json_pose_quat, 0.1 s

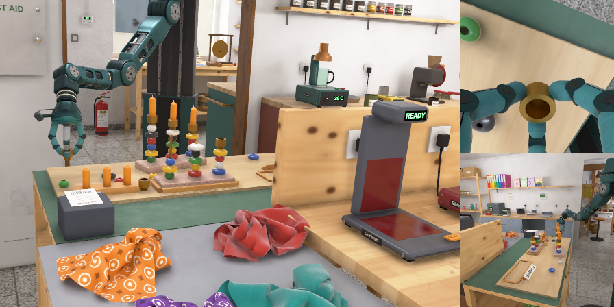R 627 -178 97, 1 0 -100, -93 -36 -1, 28, tips 0 -21 152, 19 11 152, -20 12 152. Base. Camera 2102 447 525, -96 -7 -26, -9 99 6
{"arm": {"position": [0.627, -0.178, 0.097], "rotation": [0.001, -0.824, 0.567, -0.002], "gripper": 0.028, "thumb": [0.000, -0.021, 0.152], "index": [0.019, 0.011, 0.152], "middle": [-0.020, 0.012, 0.152]}, "base": [0.000, 0.000, 0.000]}

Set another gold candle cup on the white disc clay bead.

{"arm": {"position": [0.623, -0.140, 0.134], "rotation": [0.000, -0.850, 0.526, 0.001], "gripper": 0.013, "thumb": [0.000, -0.010, 0.148], "index": [0.005, 0.003, 0.145], "middle": [-0.005, 0.002, 0.144]}}
